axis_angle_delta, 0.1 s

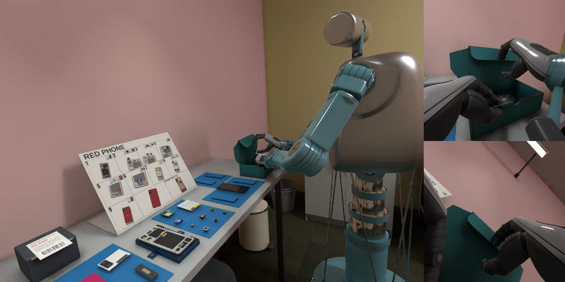R 513 -3 139, 89 0 -46, 46 0 89, 42, tips 15 19 124, 20 77 125, 4 76 124. L 436 52 54, 8 -75 -65, -98 7 -21, 0, tips 15 -39 124, 24 -53 126, 4 -50 125. Base. Camera 10 1122 433, 57 -80 -19, -82 -56 -9

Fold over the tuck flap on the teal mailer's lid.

right position: 0.2 -0.1 -0.2; rotation: -0.18 0.94 -0.30 0.7; gripper: 3.6; thumb: 0.0 0.0 0.0; index: 0.1 -0.5 0.0; middle: 0.0 -0.7 0.0
left position: 0.0 0.0 0.0; rotation: 0.07 -0.67 -0.74 0.3; thumb: -0.1 -2.2 -1.0; index: -0.4 1.4 -0.6; middle: 0.1 0.6 -0.3
base: 0.0 0.0 0.0
